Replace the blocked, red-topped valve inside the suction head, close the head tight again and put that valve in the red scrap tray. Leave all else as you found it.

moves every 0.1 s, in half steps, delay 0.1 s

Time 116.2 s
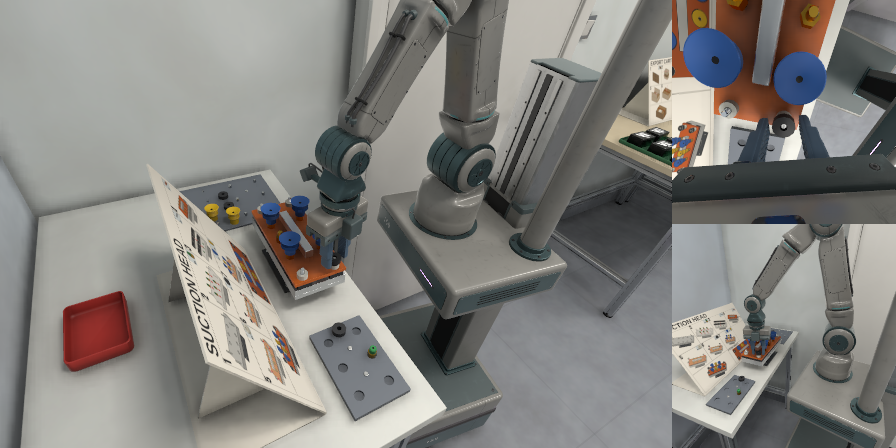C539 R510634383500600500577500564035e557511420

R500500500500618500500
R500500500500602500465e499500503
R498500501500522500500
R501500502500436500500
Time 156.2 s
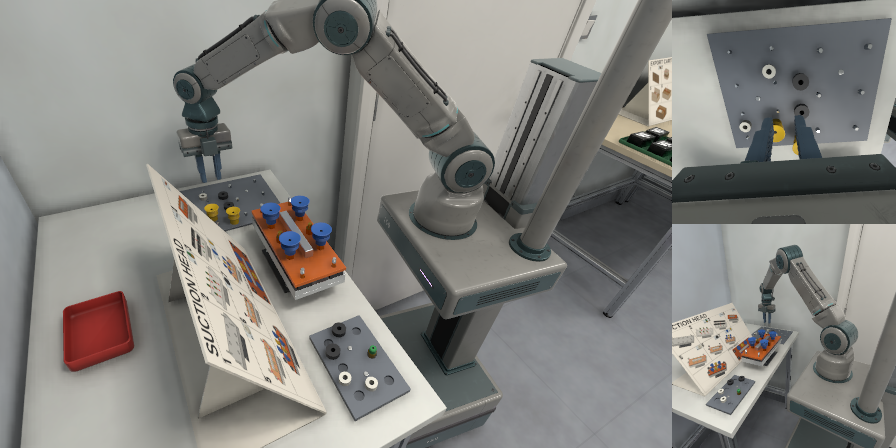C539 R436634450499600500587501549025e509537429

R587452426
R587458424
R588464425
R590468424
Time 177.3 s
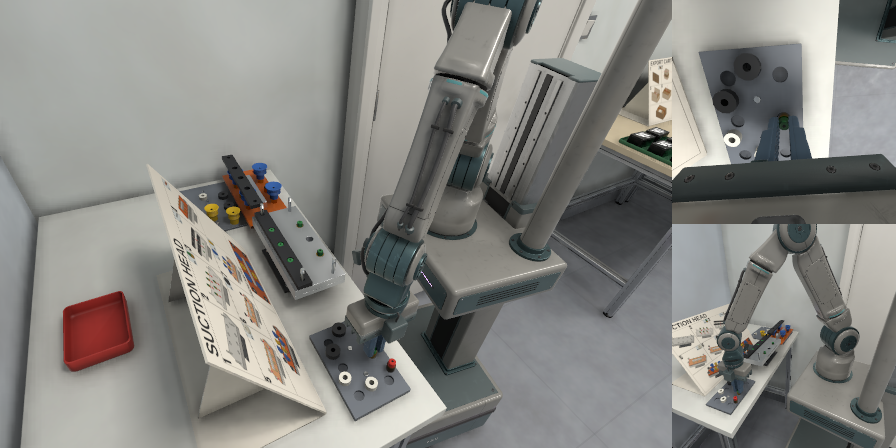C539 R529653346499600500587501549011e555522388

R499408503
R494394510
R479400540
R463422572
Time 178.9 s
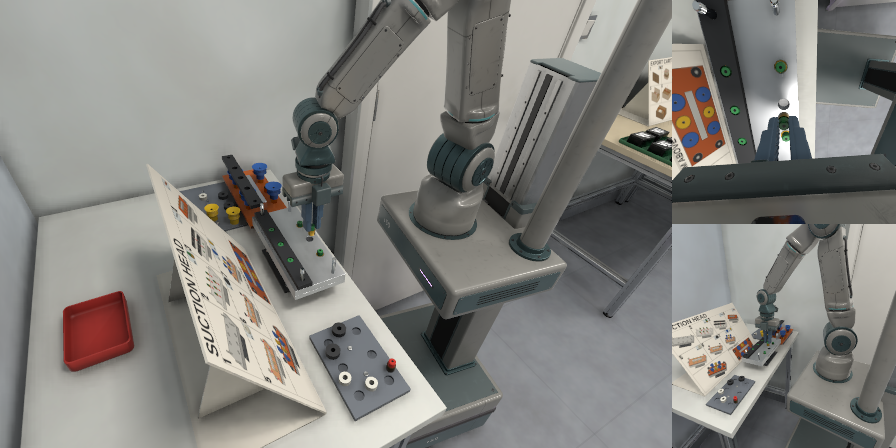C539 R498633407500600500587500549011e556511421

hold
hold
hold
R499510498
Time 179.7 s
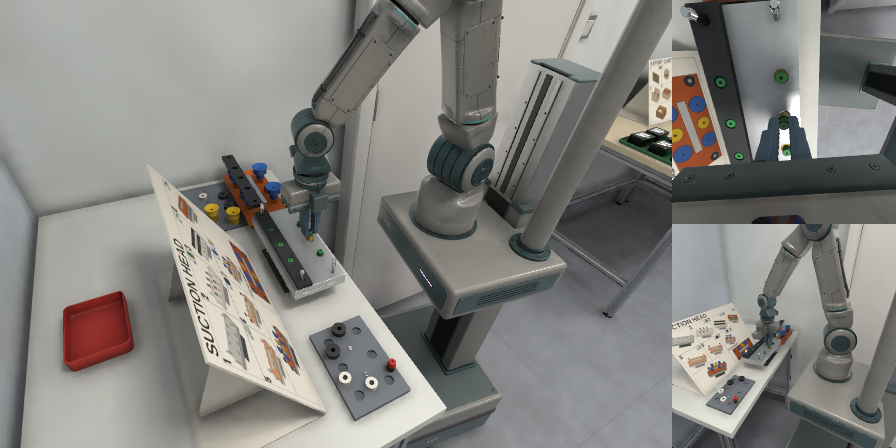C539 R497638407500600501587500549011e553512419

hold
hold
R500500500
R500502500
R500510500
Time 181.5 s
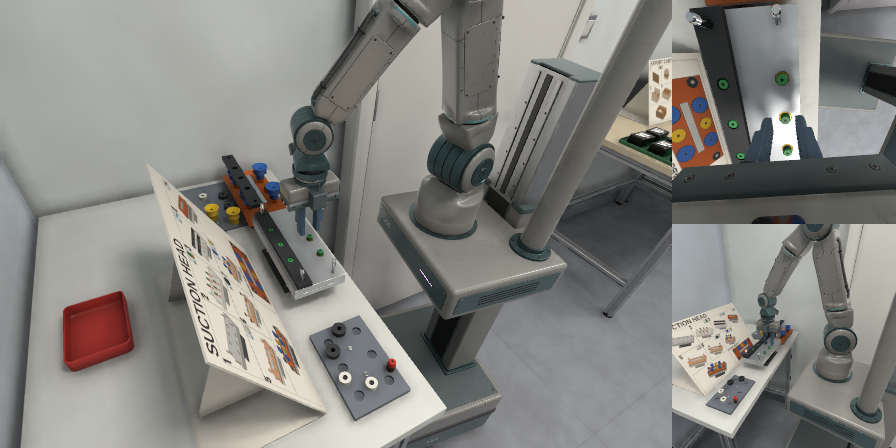C539 R496636409500600501587500549026e554512420

R422472585
R419482591
R419488591500500500500
R418494589
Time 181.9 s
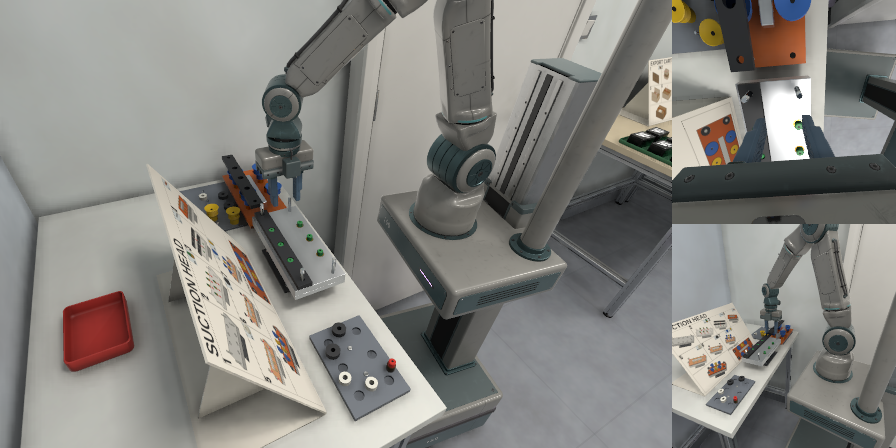C539 R481629426500600501587500549042e547513423

R416498590
R416504590
R419512591e421542518
R429518581500502500500e426544520
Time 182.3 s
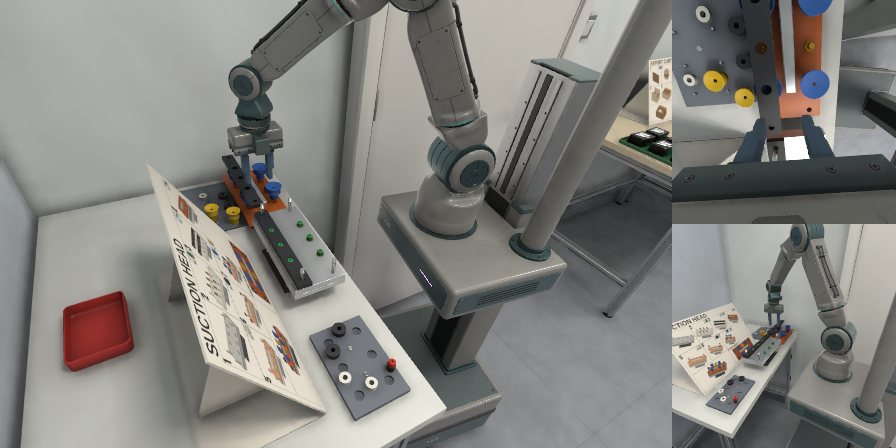C539 R463628445500600501587500549042e533519426

R443522561e440538521
R465518539e462526515
R486510515
R497502502
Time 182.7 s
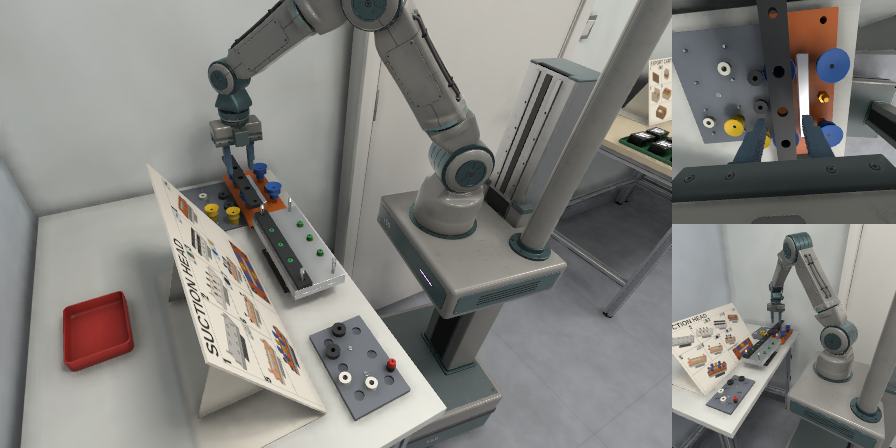C539 R451632458501600500588499548042e520527429

hold
hold
R502516499
R502530499
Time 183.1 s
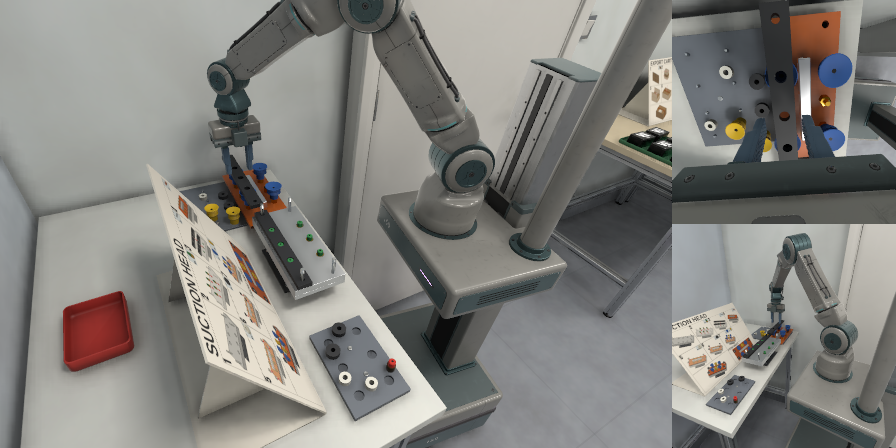C539 R450633459500600501588500548042e519527430

R500536500
R500528500
R500516500
hold
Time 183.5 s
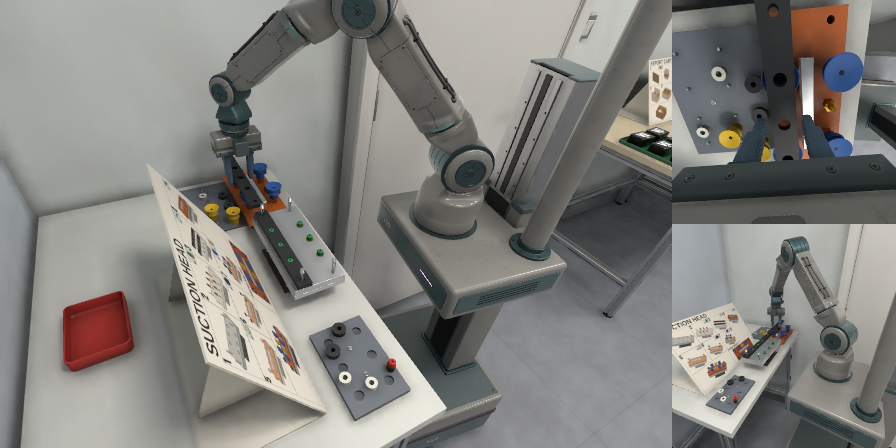C539 R451639459500600500588500548042e516530430

hold
R500500500500500500460
R500500500500500500460
R500500500500500500471
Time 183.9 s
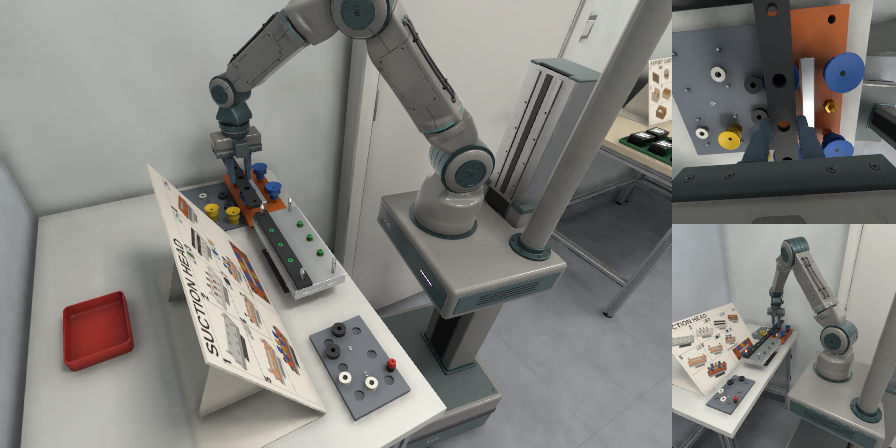C539 R450640459500600501588500548030e516530430

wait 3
R500472500
R502444499
R506430494
R514434485
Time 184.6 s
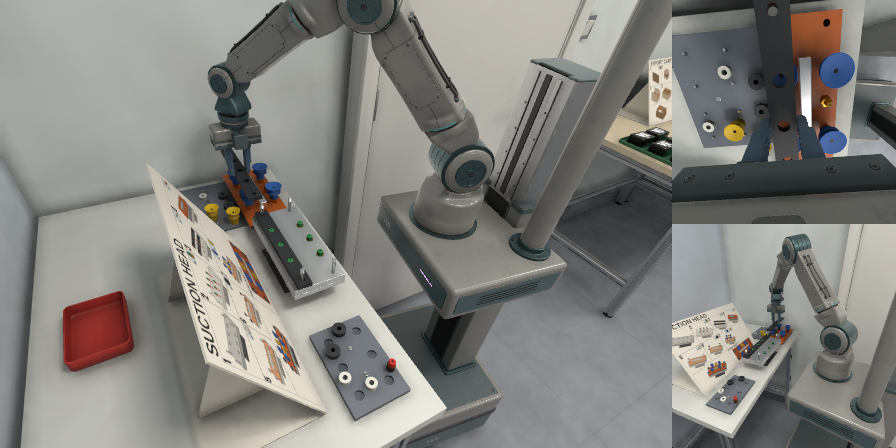C539 R451632458500600501588500548030e519528429

R536448458
R560464433
R575478417
R580488414
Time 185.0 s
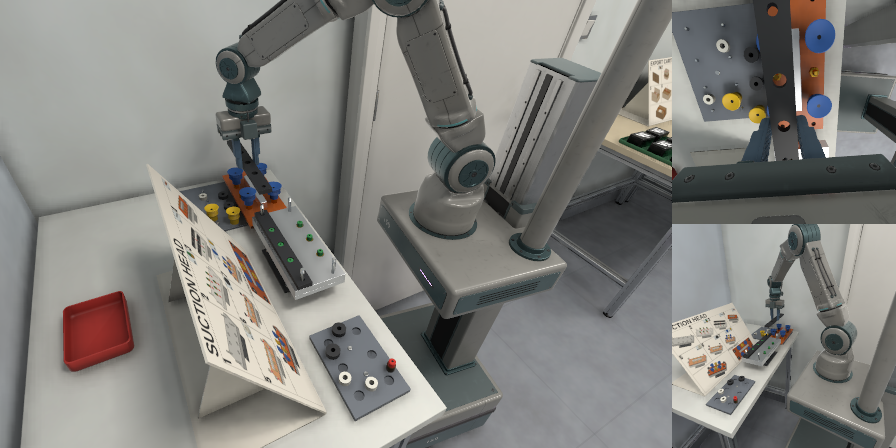C539 R460623448500600501588500548030e530520426

R581496413
R580502412
R580506412
R580512414
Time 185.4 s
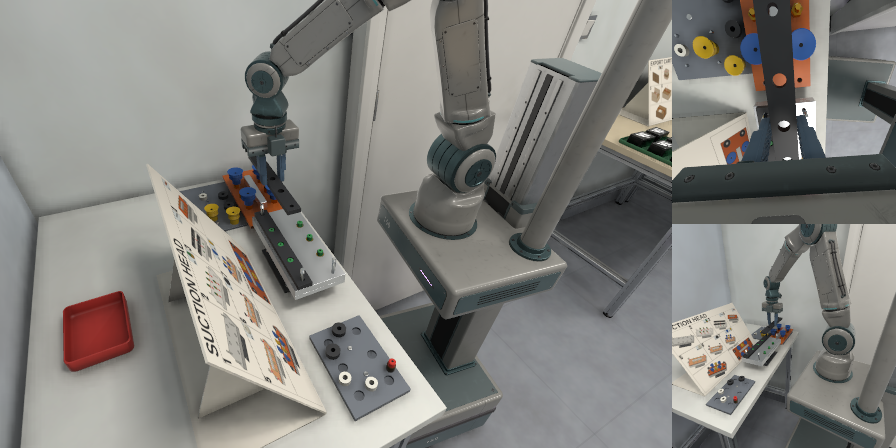C539 R477622430499600501588500548030e547513424

R580516414
R576522419
R561524434
R544522452
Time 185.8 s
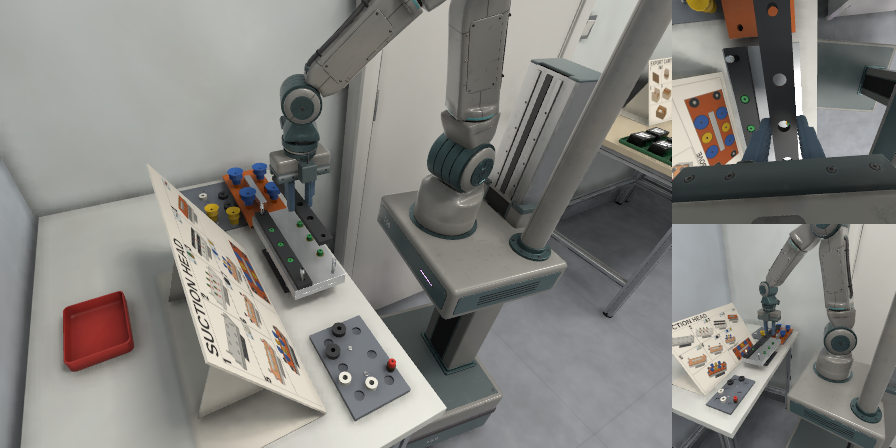C539 R493626412500600501588500548030e558510424

R523512473
R508504491
hold
hold
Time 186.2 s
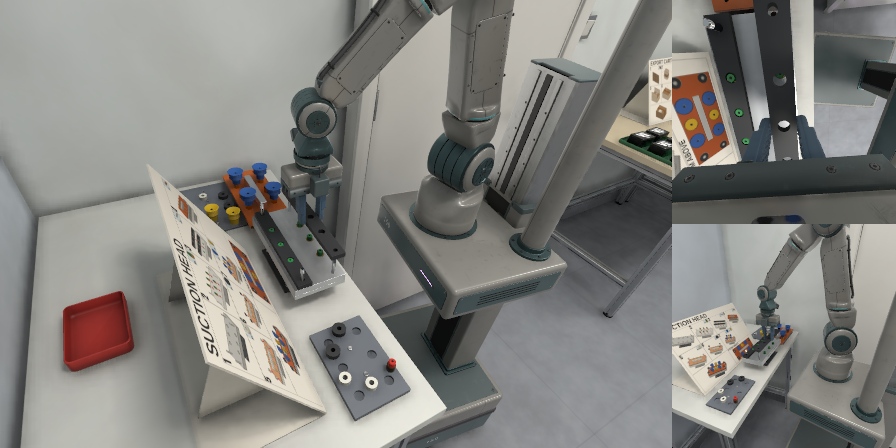C539 R497629408500600500588500548030e559510423

hold
R500510500
R500520500
R500522500
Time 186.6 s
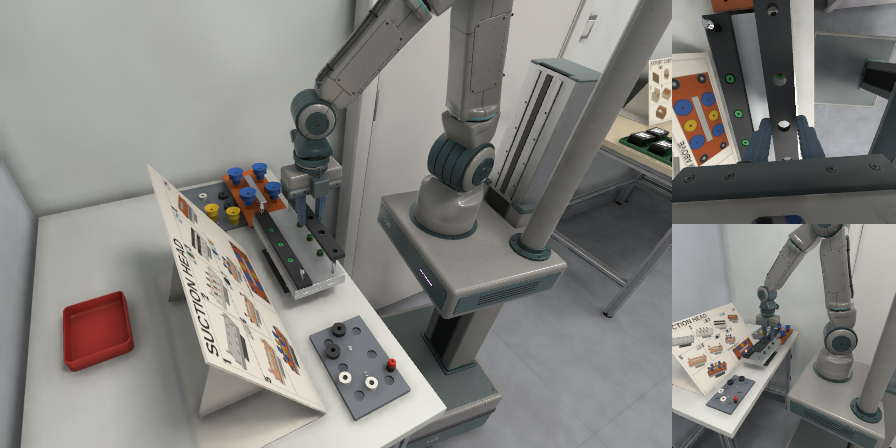C539 R497630408500600500588500548030e559510423

R500518500
R500510500
R500504500
hold
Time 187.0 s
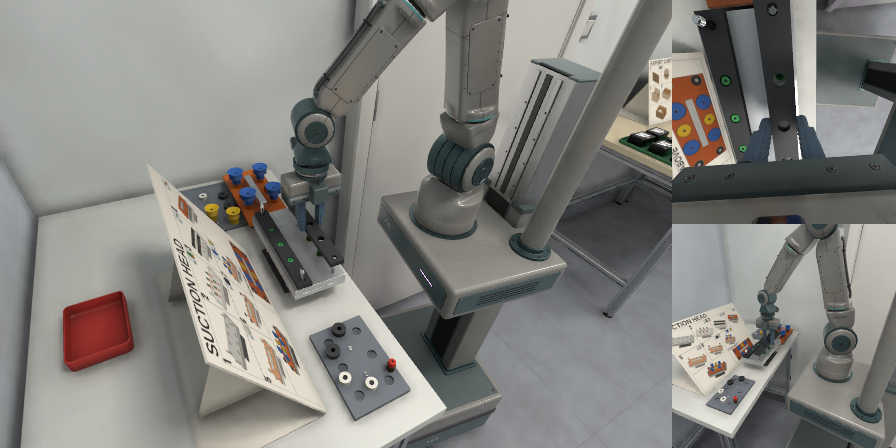C539 R497633408500600500588500548030e556511421

hold
R500518500
R500536500
R498542501
R499534503
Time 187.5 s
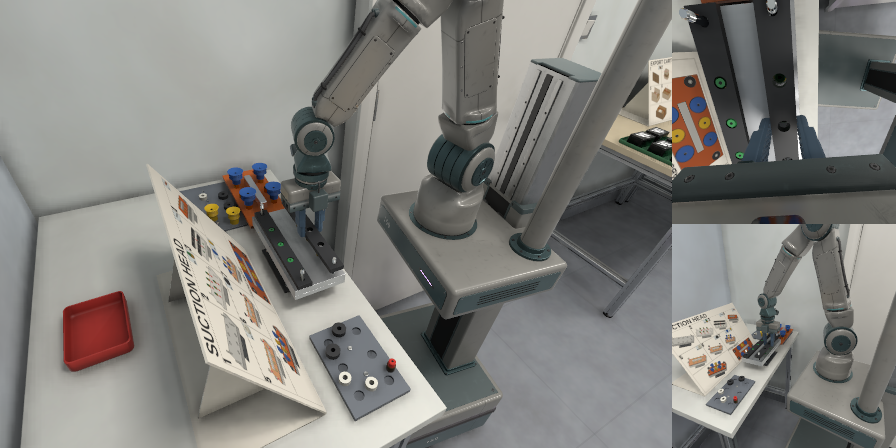C539 R497638407500600500588500548030e553512419

R501518502
hold
hold
hold
R500500500498500501512
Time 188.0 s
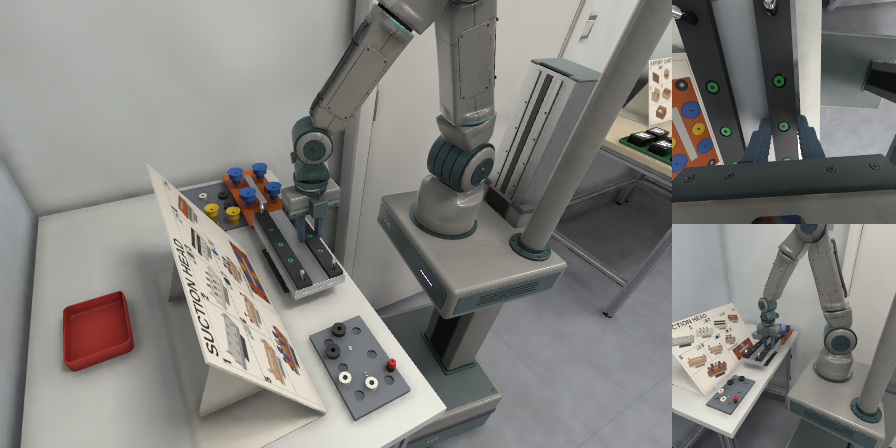C539 R497642408500600500588500548030e549513417

hold
hold
hold
R498486501
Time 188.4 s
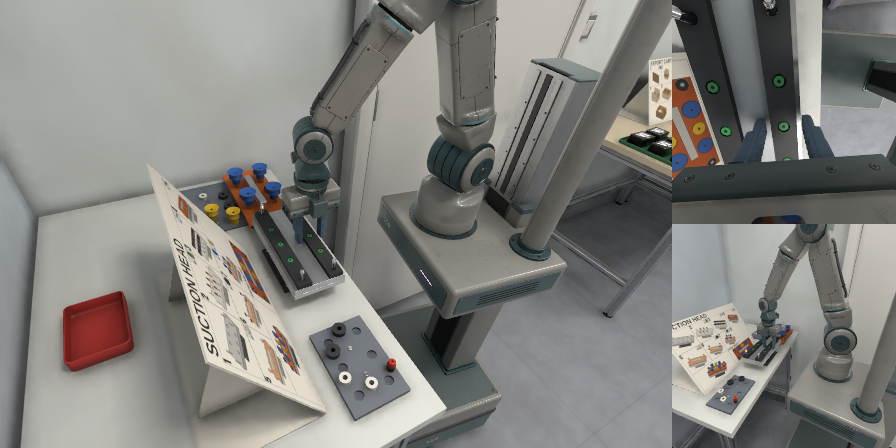C539 R497642408500600500588500548042e550513417

R497462502
R484446521
R466446552
R446458578502500499483
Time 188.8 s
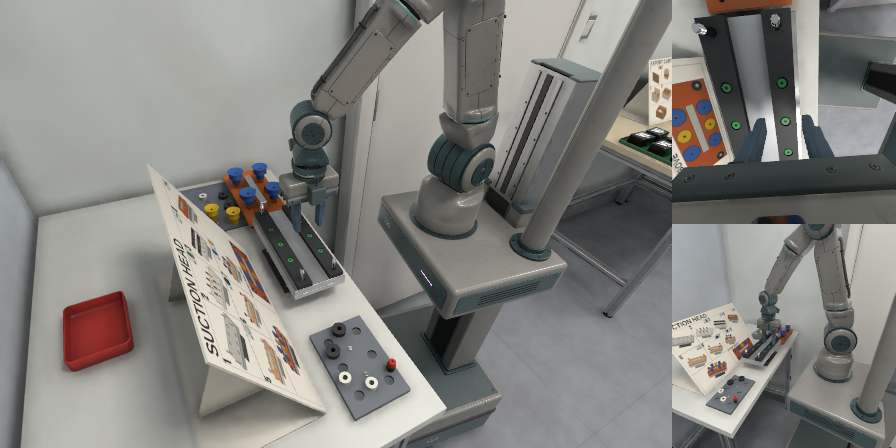C539 R495634411499600500588501548042e554511420

R435472591
R430486599
R428494600
R430502599
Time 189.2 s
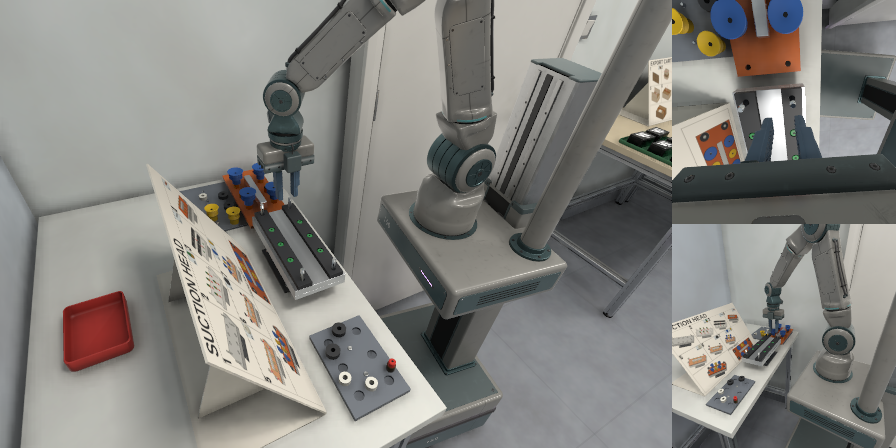C539 R481628430500600500588500548025e549512424

R432508598
R432516598
R432522598
R441528585
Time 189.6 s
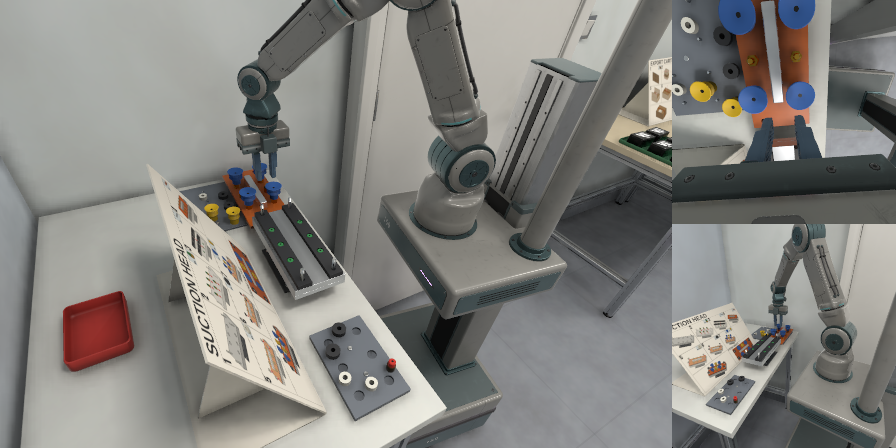C539 R467630451500600500588500548025e535518427

R454528564
R471522538
R488510516
R498502504
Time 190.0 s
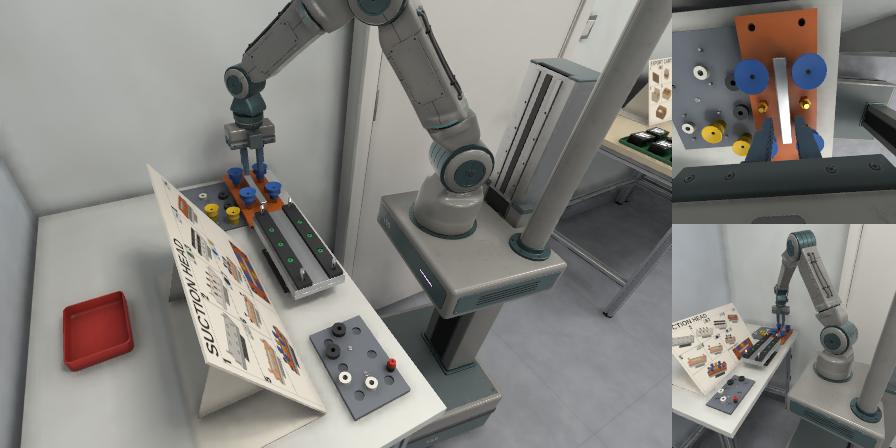C539 R458636463500600500588499548025e523525432

hold
hold
R500518500
R500538500
R500550500
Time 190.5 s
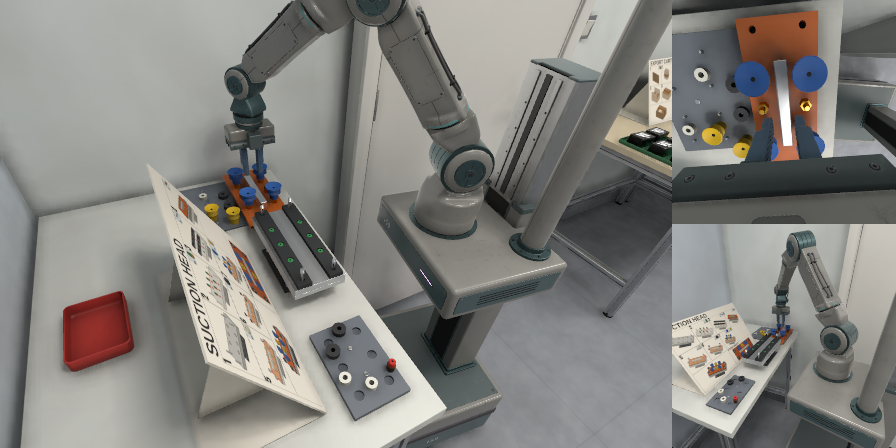C539 R458637463500600501588500548025e522526432

R502550499
R502544499
R500538500
R500522500
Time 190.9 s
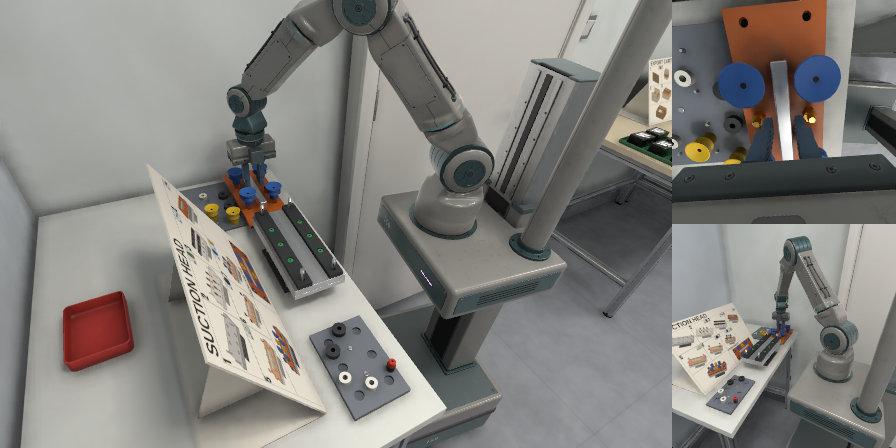C539 R458647462500600500588500548025e516530433

hold
R500498500
R498498501498500501475
hold
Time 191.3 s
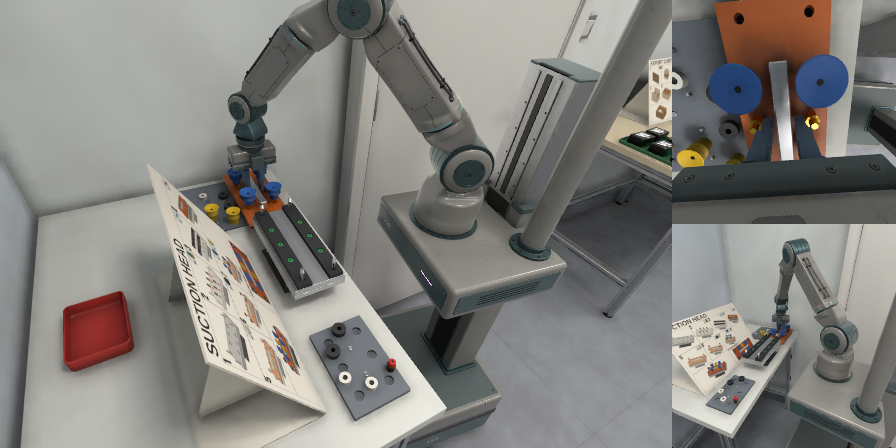C539 R458650462500600500588500548025e515531433

R500500500500500500500
hold
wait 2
R500472500
R500442500
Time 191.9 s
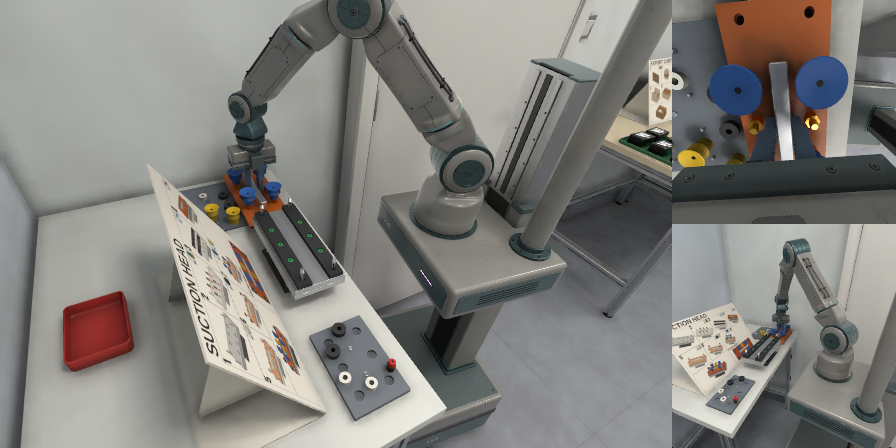C539 R458650463500600500588500548018e515531433

R500406500
R502384499
R500384500
R503400494
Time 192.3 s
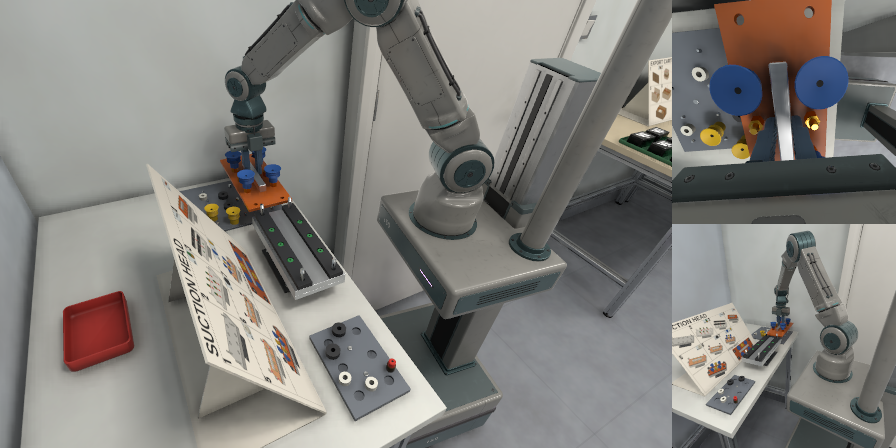C539 R458634462500600500588500548018e523524432

R519428466
R535450433
R550472406
R555484396
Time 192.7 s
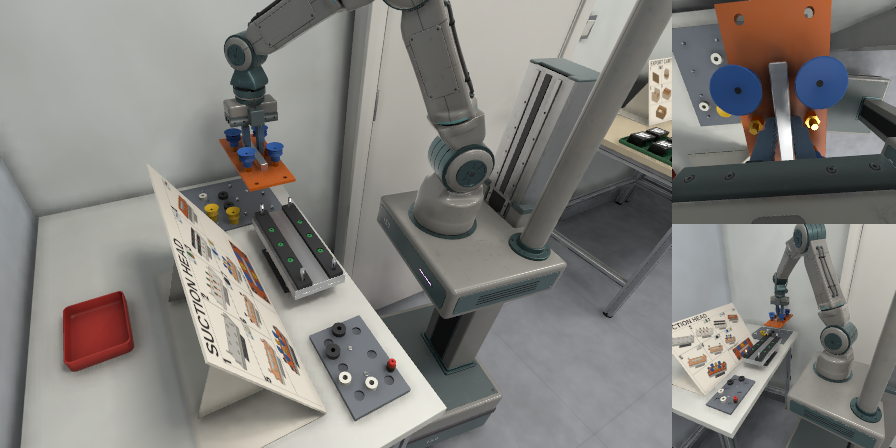C539 R462618456500600500588500548018e535517429

R556494393
R559498394
R557504395
R557508395
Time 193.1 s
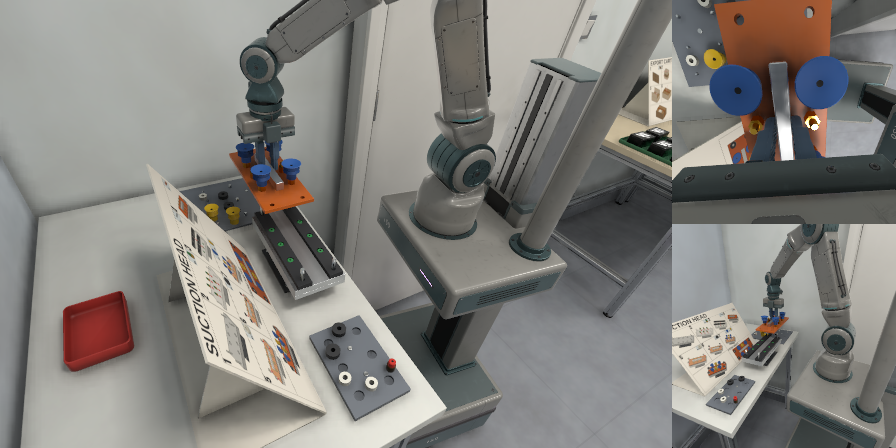C539 R474617434499600501588500548018e548512425

R555514396
R554520402
R543522419
R531520442
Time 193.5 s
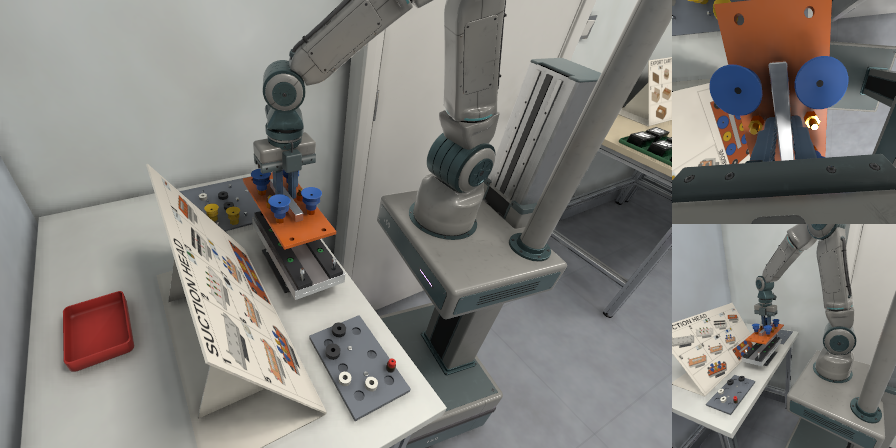C539 R485621412500600500588500548018e556510423

R517510469
hold
hold
hold
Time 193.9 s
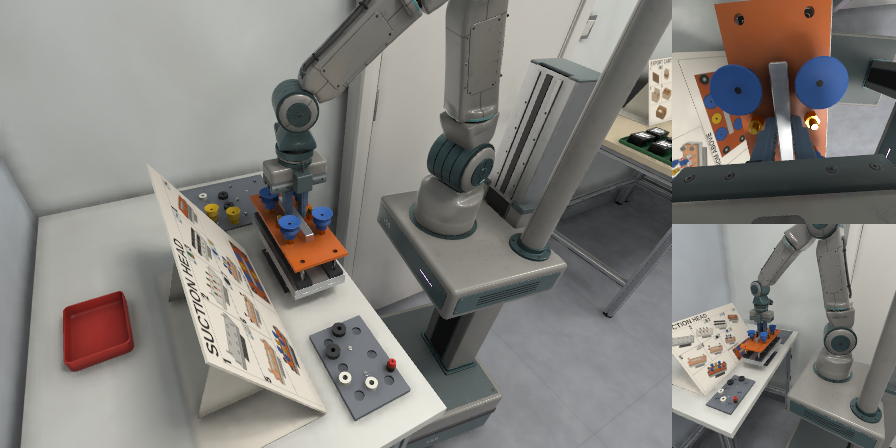C539 R490624404500600500588500548018e556511421

R501506502
R500516500
R500518500
R500514500
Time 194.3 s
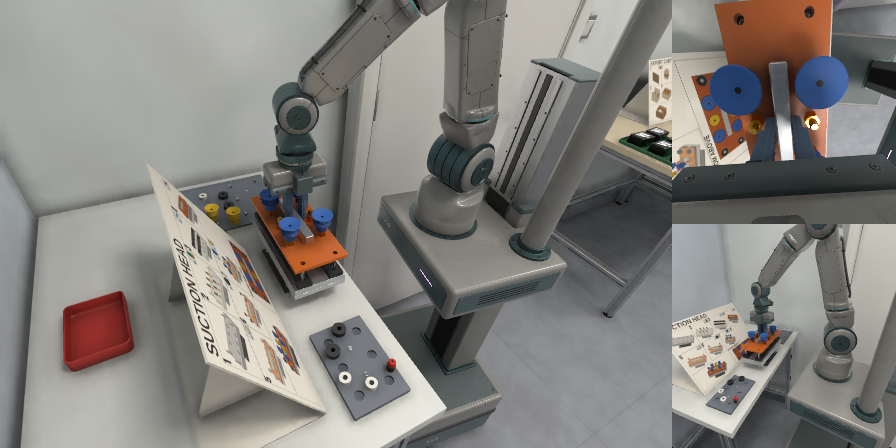C539 R490627404500600500588500548018e555511420

hold
hold
R500496500
hold
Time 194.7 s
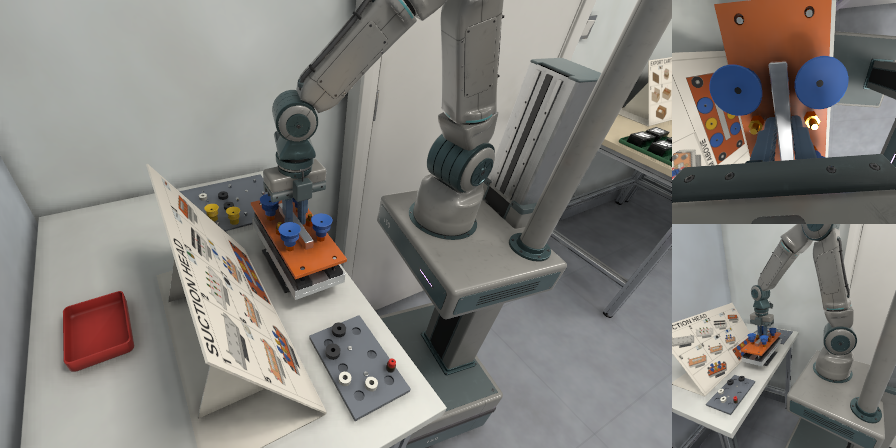C539 R490629404500600500588500548018e553512419

R500498500
R500508500
R500520500
R501524502
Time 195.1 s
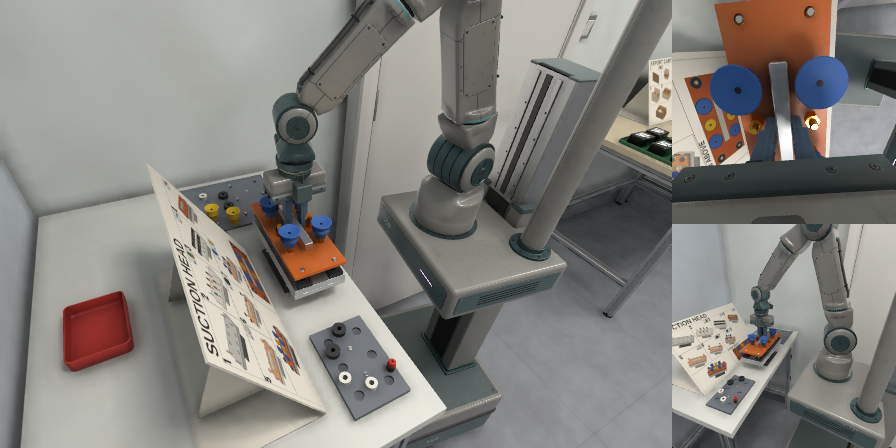C539 R490631404500600500588500548018e552512419

R501518502
hold
R500498500
hold
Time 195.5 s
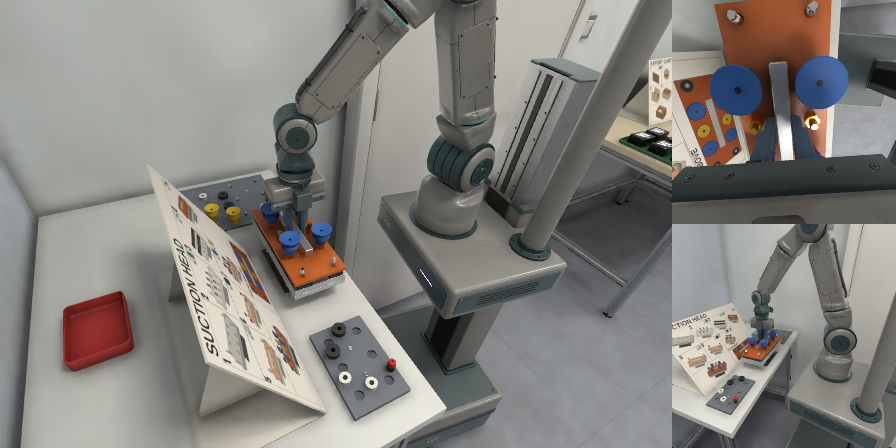C539 R490635404500600500588500548018e549513417

hold
R500502500500500500510
R500500500500500500507
hold
hold
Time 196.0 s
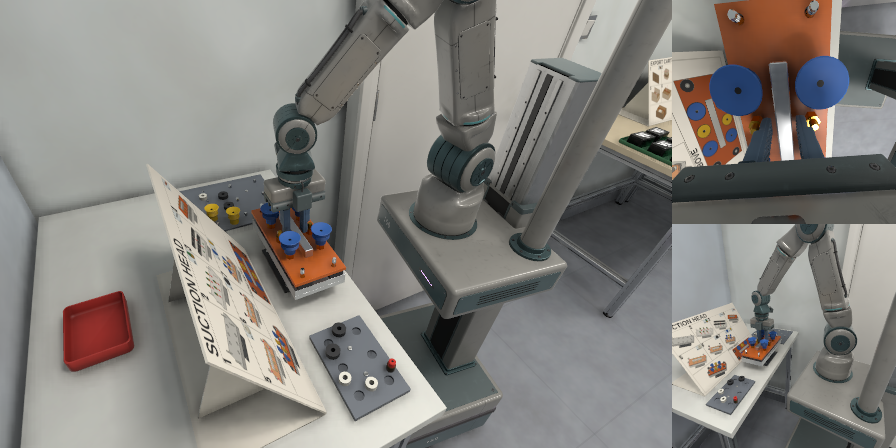C539 R490635404500600500588500548025e549513417

R500486500
R500462500
R491440508
R476428523
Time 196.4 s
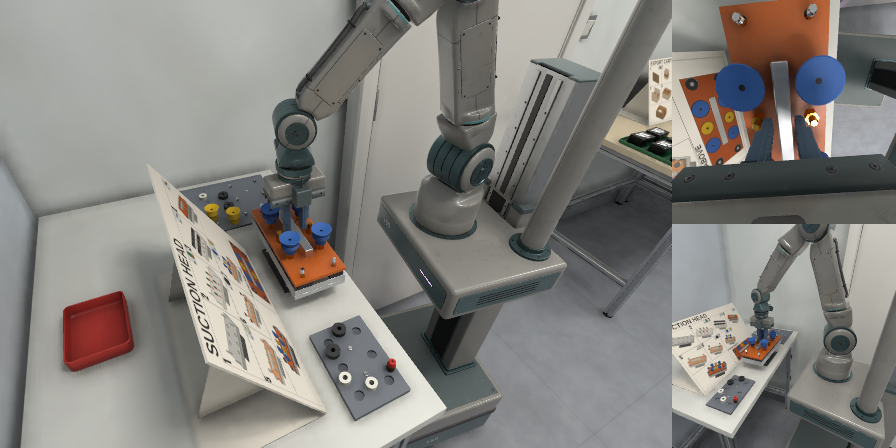C539 R489631404500600500588500548025e552512418

R451434543500500500508
R428452563
R413474574
R407490579
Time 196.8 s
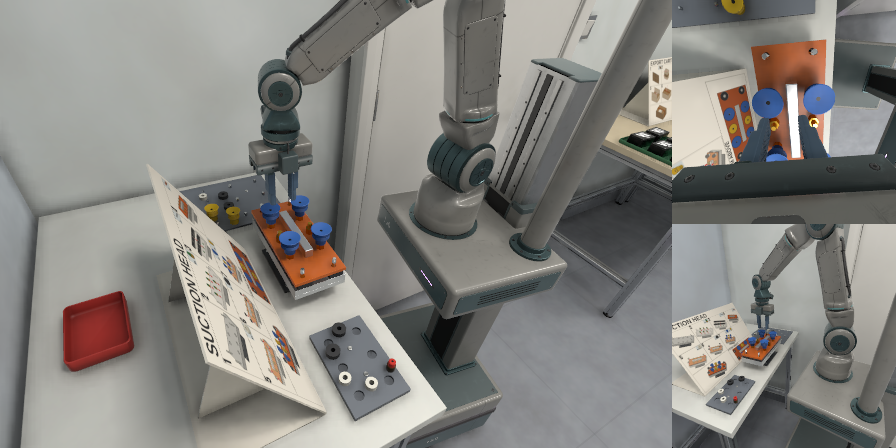C539 R480618412499600500588501548033e553511422

R408502581
R409510578
R411520577
R410528576
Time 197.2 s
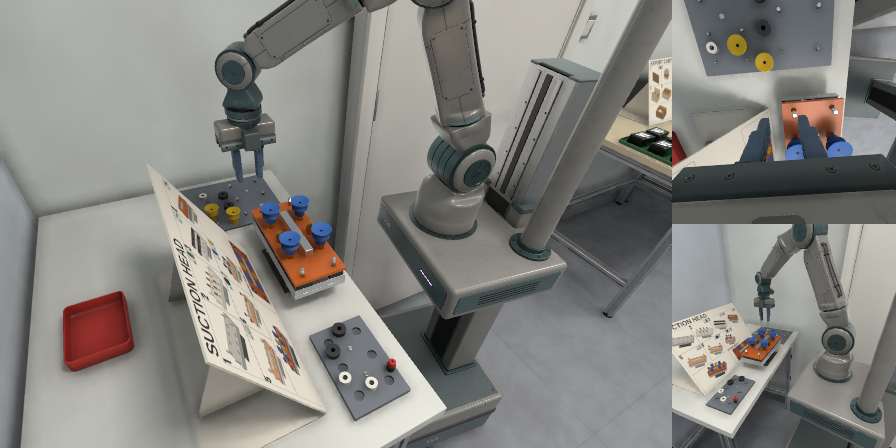C539 R463617427500600500588500548033e538517422

R412538575501498502500
R415548573
R420558570
R424566565
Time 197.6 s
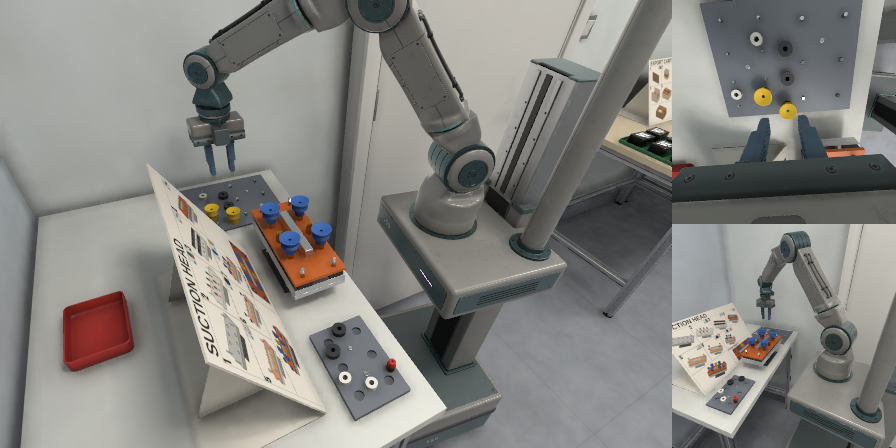C539 R442625444500600500587500549033e519528425

R432576558
R440584551
R453576539
R470560524
